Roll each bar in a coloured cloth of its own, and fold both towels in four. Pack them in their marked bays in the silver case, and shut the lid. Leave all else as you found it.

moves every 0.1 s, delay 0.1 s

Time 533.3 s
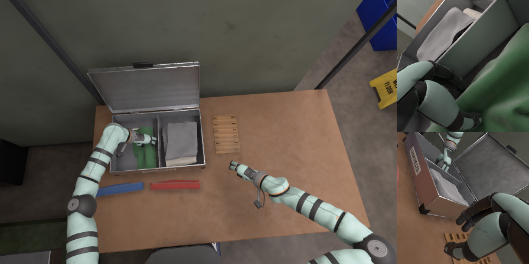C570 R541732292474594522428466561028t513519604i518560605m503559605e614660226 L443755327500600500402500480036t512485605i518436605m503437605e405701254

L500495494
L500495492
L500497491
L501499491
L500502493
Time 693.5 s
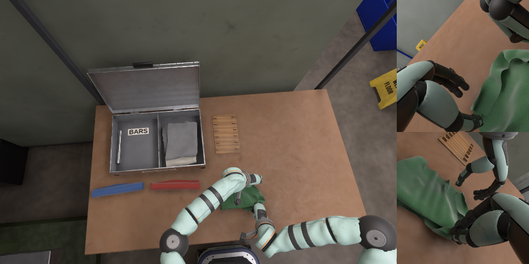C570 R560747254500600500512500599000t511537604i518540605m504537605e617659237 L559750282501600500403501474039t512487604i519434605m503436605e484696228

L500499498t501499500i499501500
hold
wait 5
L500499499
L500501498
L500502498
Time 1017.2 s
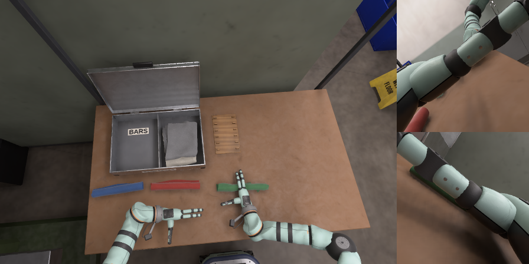C570 R546768278477587544504456590081t603503528i522620581m503630585e624713224 L490754247551585487415547476081t603496528i523379581m504371585e437694186

R500497499e499496502
R501494499e499494502
R501491499
R501488499
R501488499
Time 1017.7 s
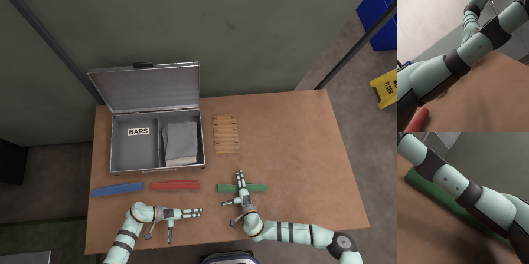C570 R546767278477587544504456590081t603503528i522620582m503629585e624711224 L490754247551585487415547476081t603496528i523379581m504371585e437694186

R501489499
R501491499
R501493500
R501495499
hold
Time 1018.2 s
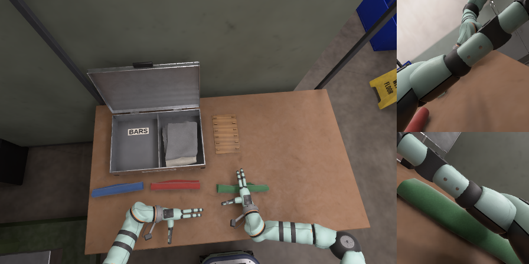C570 R546762278477587544504456590081t603503528i522620582m503629585e625709225 L490754247551585487415547476081t603496528i523379581m504371585e437694186

R501498499
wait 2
R502497499500499500500 L503498499500498500500
R503496498 L506497499500496500500
R505494498499499499500 L509495498500494500500
R507492498499498499500 L513495497500491500500
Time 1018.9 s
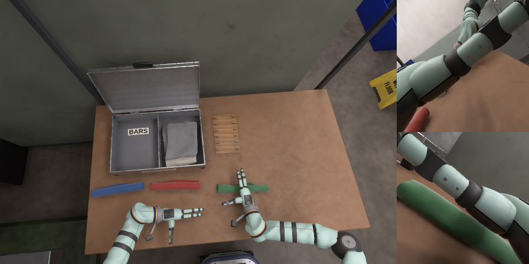C570 R547761278477587543503456590081t603503528i522620582m503629585e626709225 L491753247551585488416547474081t603496528i523379581m504371585e436693186

R508490498498497499500 L517494497499488500500
R509489497498497498500e509485504 L519493497499486500500
R510488497498497498500 L520493497499485499500
R510487498497497498500 L520493497499485499500
R510488498497497498500 L520493497499485500500
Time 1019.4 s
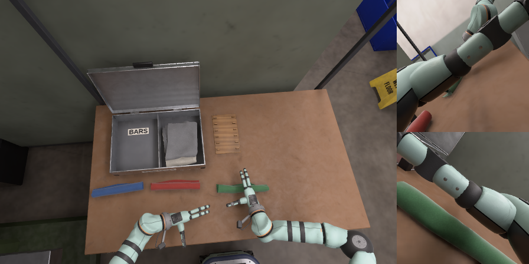C570 R551756277477589539497459591081t603503528i522620582m503629585e631702226 L500751246553585499424547454081t603496528i523379581m504371586e432691180

R510488497497497499500 L521493496499485500500
R510488497497497499500 L520493497499485500500
R509488497498497498500 L519494497500486500500
R508490497498497498500 L517494497500487500500
R507492498498497499500 L515495497499489499500
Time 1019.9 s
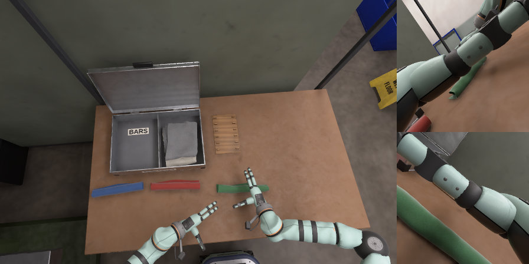C570 R556750276478592533490464593081t603503528i522620582m503629585e638695226 L510748245552585512440545434081t603496528i523379581m504371586e430690176

R505493498499498499500 L511496498500493500500
R503495498 L507497499500496500500
R502497499 L503498499500498500500
hold
hold
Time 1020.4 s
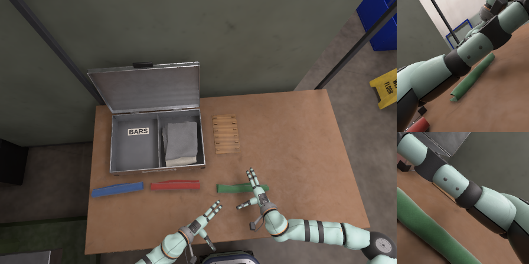C570 R558748275479593531487466593081t603503528i522620582m503629585e640692226 L515747245550585517450545426081t603496528i523379581m504371586e431691177

R502498499499499500500t497495514i498488512m500481515 L502498500500499500500t497506514i498513512m500519514
R503497500498499499500t483488540i495455524m500452520 L505497500500497501500t483513540i495545524m500548520
R504496500498498498500t462487559i496453522m500452517 L509496501500494503500t462514559i495547522m500548517
R506495500497497497500t438495559m500467506e502487501 L512495503499492503500t438507558
R507494500496496496500t423509541i499488502m500487500e502482501 L515494503499490504500t423492540i499512502m500513500
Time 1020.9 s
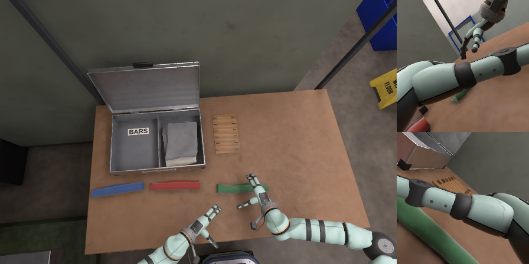C570 R559747275480594529485468594081t589492564i518586604m503590605e641691226 L517747246548586520453544424081t589508564i519414603m504410605e432690179

R508493500495495496500i500496500m500494500e505484499 L516494504499489505500t442488520i500504500m500510500
R508492500495495496500m500495500e504485499 L517494504498488505500t467488506i500502500m500505500e513501519
R508493501495495496500t489507500m500495500 L517495504498488505500t489489501m500505500e515505520
R507494501495495496500t497500500i500498500m500499500 L516495506499488505500t498493501i500506500e517504522
R506494501495495496500t500511501i500491500m500495500 L515495508499489505500t500501500i500501500
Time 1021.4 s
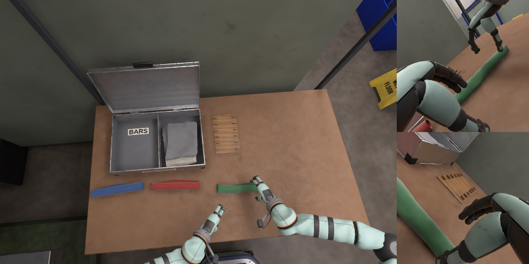C570 R563745276485597519474478594059t513502605i518572605m504574605e643682226 L525744249536590525467538414057t513497605i518428605m504427605e438689189

R505495501495496496500t500502500i499500500m500498500 L514496512497493507500t500498500i500499500
R502495500496496496500i500502500 L513496516495497508500t500491499i500505499m500504499
R500496500497496497500t500498499 L512497519493500508500t500502499i500498500m499500500
R499498500497497497500i500501500 L511497521493502508500t500502500i500499500
R498498500497497496500t500512499i500491499m500495499 L511497523493502508500t500503499i500496500m500498500
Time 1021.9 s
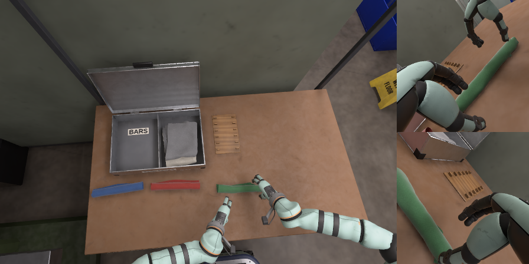C570 R565743276491599510465488593053t513505605i518571605m504571605e643676226 L532744257521595521472527408046t513490605i518433605m504430605e449685201

R498498500497497496500t500501500i500501500m500501500 L510497524492502508500t500499500
R498498500497497497500i500502500m500501500 L509497524492502508500e531478518
R498498500497496497500t500496500 L509497524493502508500e531482516
R498498500497497497500 L509497521494502507500e530488514
R498498500498498497500 L508497518495502506500e525492510
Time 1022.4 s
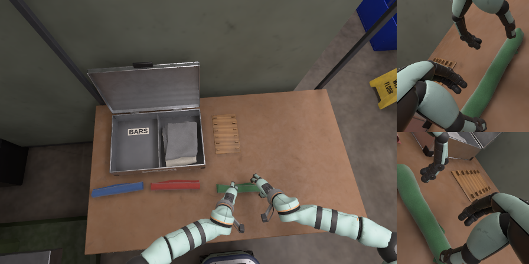C570 R564743277497600503458496591051t513508605i518571605m504571605e639673227 L537743270507600506465508407052t513493605i518429605m504428605e465675211

R498498500498498498500 L505497512497501504500e519496507
L503498506498501502500
hold
hold
L500498499
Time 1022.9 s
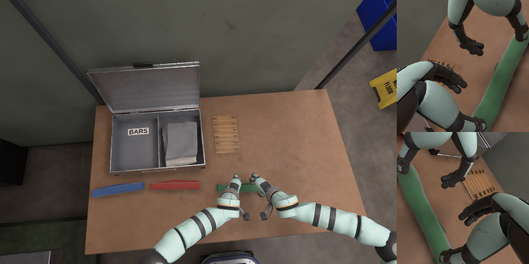C570 R563743277500600500456500590051t513507605i518571605m504571605e637672227 L539743276500600499462499407052t513493605i518429605m504428605e473672215

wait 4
R499499498
hold
hold
R500498499
hold
R500499499 L500500498
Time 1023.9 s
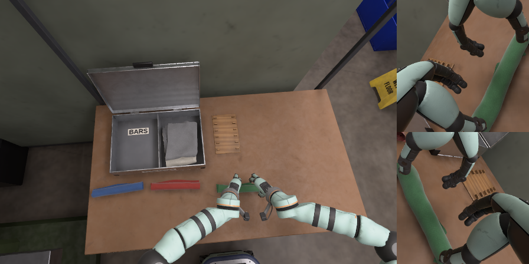C570 R563743277500600500456500590051t513507605i518571605m504571605e637672227 L539743276501600499463500407052t513493605i518429605m504428605e473672215

R500501499 L500502498
R500505498 L500505498
R500510498500499500500 L500509498500499500500
R500513498 L500513498
R500515498 L500516497
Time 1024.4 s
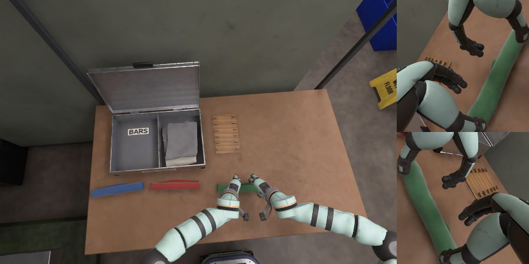C570 R563747277500600500455500589052t513507605i518571605m504571605e637674228 L540747276501600499463499407052t513493605i518429605m504428605e474674215

R500515498 L499515497
R500511498 L499511498
R500508498 L500508498
R500507499 L501508498
R500507499 L500507499
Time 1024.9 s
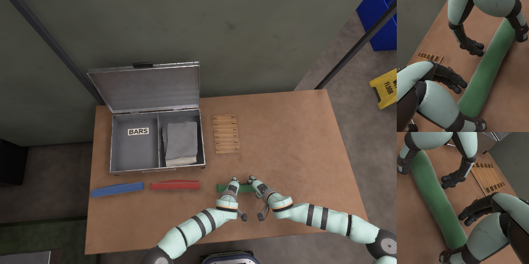C570 R563754277500600500455500589052t513507605i518571605m504571605e636679228 L539754275501600499463499407052t513493605i518429605m504428605e474679216

R500506499e496503501 L500505499
R500504499 L500504499
R500502498 L499502499
L499501498
R500501499 Lm500500501
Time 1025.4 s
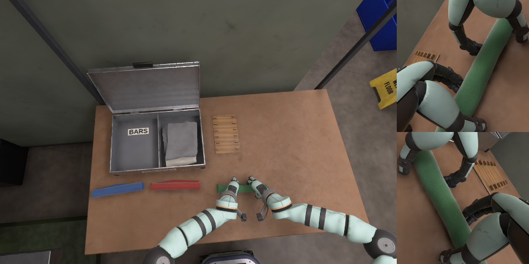C570 R563757277499600500455500589052t513507605i517572605m504572605e636681228 L540757276501600499463500407052t513493605i518428605m504428605e475682216

Lt500501500
hold
Lm499501501
Rt500506500i500494500m500495500 Lt500495500i500506500m500506500
Rt500512500i500489500m500489500 Lt500489500i500512500m500511500
Ri500488500m500488500 Lt500488500i500513500m500512500
Rt500512500i500488500m500488500 Lt500489500i500512500m500512500
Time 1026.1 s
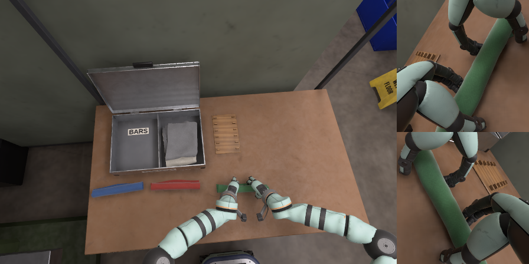C570 R563757277499600500455500589046t513509605i518569605m504567605e635681228 L540757275501600500463500407046t513490605i518433605m504431605e475682216

Rt500511500i500488500m500488500 Lt500489500i500512500m500512500
Rt500511500i500489500m500495500 Lt500489500i500506500m500510500
Rt500508500i500494500m500495500 Li500507499m500505500
Rt500503499i500496499m500499499 Li500504499m500503500
Rt501515496i499487497m500493498 Lt500491498i500509498m500503499
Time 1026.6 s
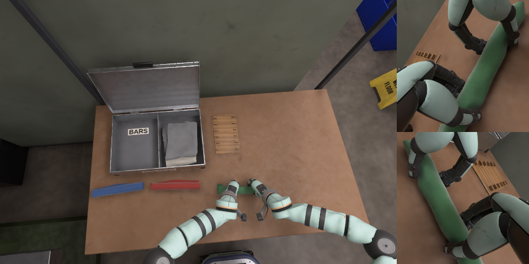C570 R563757277499600500455499589025t513519606i518558607m504555606e635681228 L540757276501600500463500407023t513480605i518441606m504446606e475682216

Rt502526491i499480493m500489496 L500502499t501480493i499517495m500507497
Rt503534487i499475491m500487496 Lt503470488i499524492m500511495
Rt502532487 Lt503469486i499525491m500511495
Rm501490496 Lt501470487
hold
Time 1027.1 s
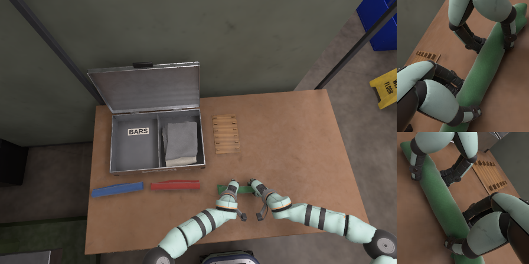C570 R563757277499600500456499590016t517524604i518556606m503550605e635681228 L539757276501600500464500407018t517476604i519443606m503448605e475682216

Li496523492
R500501498t499526489i498479492
Lt499471488
Rt498525491i499479493 Lt499472488
Ri500480493m500492497 L499501499500500501500i500522492m501509497
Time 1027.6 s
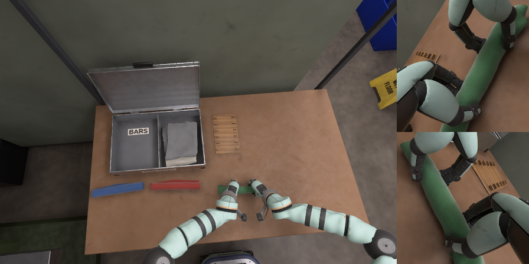C570 R563757277499600500456499590016t517525604i517555605m504550605e636681228 L540757276501600500464500407017t517476604i517444606m502449604e475682216

Lt499473489
Rt498524491m500493497 Li500521493m501508497
Rt498524491i499482494 Lt499474490
Rt498522492 Lt499475490i499520493
Rm500494497 Lt499476491
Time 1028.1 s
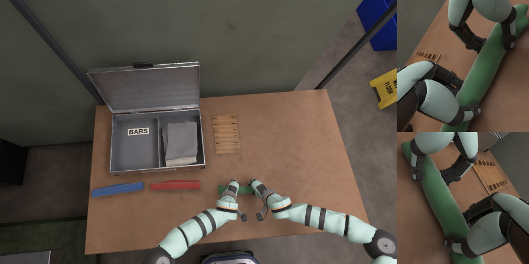C570 R563757277499600500456499590016t518524604i517555605m504550605e635681228 L540757276501600500464500407017t517476604i518444606m503450605e475682216

Li500519494
Lt498477492m501507497
hold
Rt498523492 Li499518494
Lt498478492
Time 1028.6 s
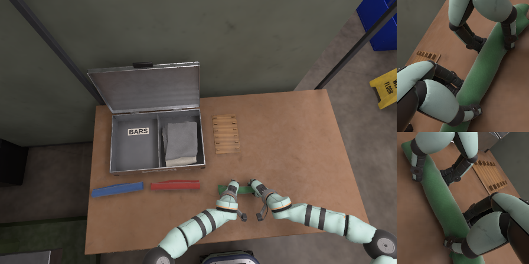C570 R563757277499600500456499590016t518524604i517555605m503549604e635681228 L540757276501600500464500407017t517476604i518444606m503450605e475682216

R501499499 L500500498
R500497499 L499497498
R500493499 L499494498t498477492i499519494
R501489498 L499489498t498476491
R501486498 L499485498
